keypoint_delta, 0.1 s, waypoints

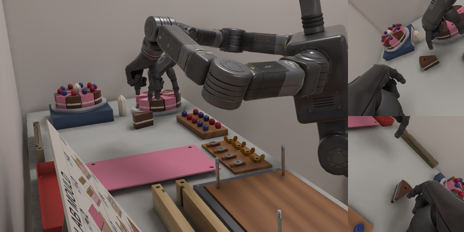R -65 384 1596, 1 100 0, -89 1 -46, 59, tips 15 -4 125, 15 97 126, 6 43 74, -10 40 66, -21 39 59. L -104 325 1393, 0 100 0, 67 0 -75, 53, tips 15 -1 124, 15 -93 125, 6 -44 74, -10 -40 66, -21 -39 59. Base. Camera 1337, -2 28 96, 100 7 0

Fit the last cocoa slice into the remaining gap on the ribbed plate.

R465505478497501493500500508t500500500i500500500m500500500r500500499l500500499 L500500500503500497497500504t500501500i500500500m500500499r500499500l500500500 B500500500
